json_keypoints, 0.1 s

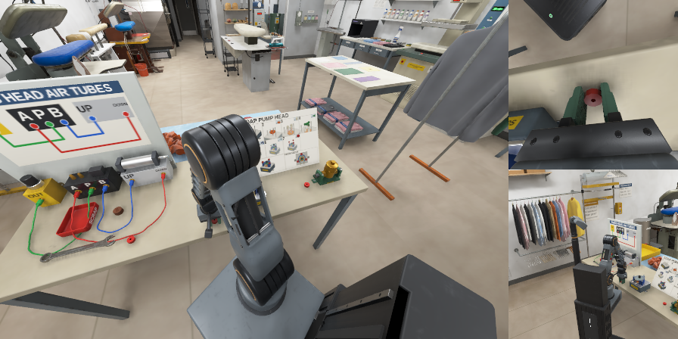R 350 -42 15, 1 0 -100, 51 86 0, 26. Base. Head -48 45. Camera -6 106 665, 47 -52 -71, -74 -67 0
{"arm": {"points": [349.5, -41.9, 135.1, 338.7, -61.8, 15.0, 361.9, -22.3, 15.1]}, "base": [0.0, 0.0, 0.000], "head": [-0.839, 0.790]}

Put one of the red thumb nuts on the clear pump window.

{"arm": {"points": [349.1, -42.2, 150.5, 341.1, -57.6, 30.5, 358.8, -27.1, 30.5]}, "head": [-0.837, 0.790]}
